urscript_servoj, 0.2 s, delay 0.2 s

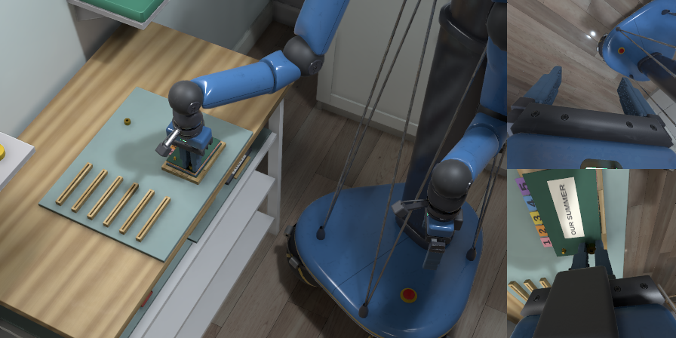R joints 4 14 90 0 -105 149, 521 -244 55, 0 0 -100, -45 89 0, 16. L joints 21 -24 138 1 -114 116, 267 282 105, 3 -1 -100, -69 -72 -1, 94. Torso joints 673. Base. Camera 1164 850 1607, -38 -50 -78, -80 61 0
servoj([0.0639, 0.2485, 1.5789, -0.0020, -1.8282, 2.6091]) # right
rq_move(213) # right
servoj([0.3638, -0.4102, 2.4136, 0.0214, -1.9815, 2.0213]) # left
rq_move(0) # left
set_torso([0.673])
set_base([0.000, 0.000, 0.0000])

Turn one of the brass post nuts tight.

servoj([0.0641, 0.2482, 1.5784, -0.0014, -1.8279, 2.9794]) # right
rq_move(172) # right
